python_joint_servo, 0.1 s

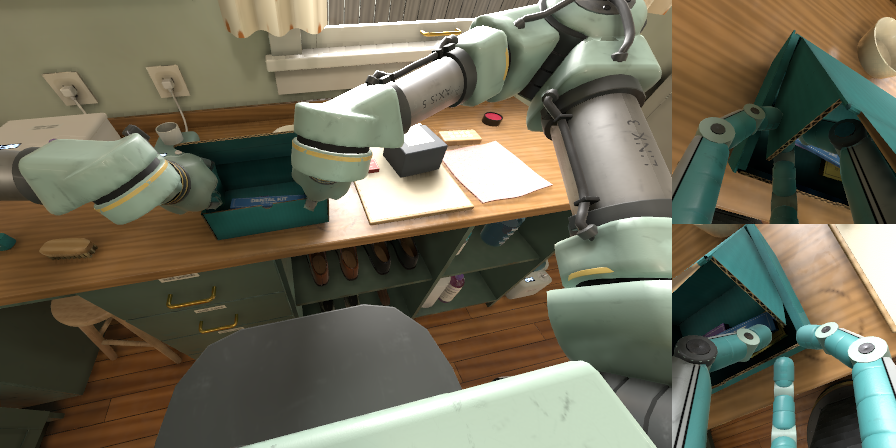R joints 111 23 -98 132 -149 111 46, 471 -60 124, 64 -1 -77, -68 -49 -55, 24, tips 0 -20 147, 17 10 146, -18 10 147. L joints 106 40 -101 136 -162 104 37, 517 154 114, 73 -1 -68, 59 -49 64, 0, tips 0 5 146, 8 -5 146, -5 -3 145. Torso joints 275. Base. Camera 101 -15 446, 63 -13 -77, -20 -98 0
right.servo_j([1.937, 0.393, -1.707, 2.309, -2.600, 1.942, 0.795])
right.gripper.move(0.024)
right.move_thumb(0.000, -0.020, 0.147)
right.move_index(0.017, 0.010, 0.146)
right.move_middle(-0.018, 0.010, 0.147)
left.servo_j([1.849, 0.707, -1.763, 2.368, -2.822, 1.812, 0.643])
left.gripper.move(0.000)
left.move_thumb(0.000, 0.005, 0.146)
left.move_index(0.008, -0.005, 0.146)
left.move_middle(-0.005, -0.003, 0.145)
torso.move(0.275)
base.move(0.000, 0.000, 0.000)

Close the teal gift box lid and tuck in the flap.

right.servo_j([1.959, 0.360, -1.560, 2.244, -2.344, 2.008, 0.811])
right.move_middle(-0.017, 0.010, 0.147)
left.servo_j([1.848, 0.705, -1.763, 2.360, -2.807, 1.808, 0.635])
left.gripper.move(0.031)
left.move_thumb(0.000, -0.019, 0.129)
left.move_index(-0.022, 0.013, 0.120)
left.move_middle(0.023, 0.014, 0.119)
torso.move(0.274)
